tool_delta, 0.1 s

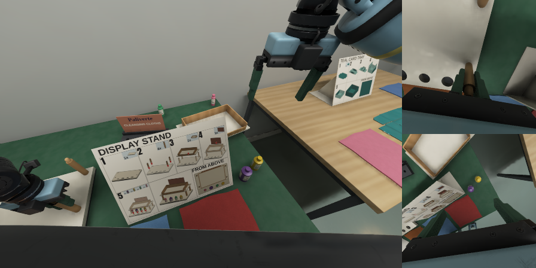R 185 180 294, 0 100 0, 100 0 -2, 110. L -449 482 126, 0 100 1, 95 -1 31, 21. Base. Camera 1374, 0 74 67, 100 0 0

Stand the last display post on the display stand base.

R500500500 L500500503500500500479 B500500500
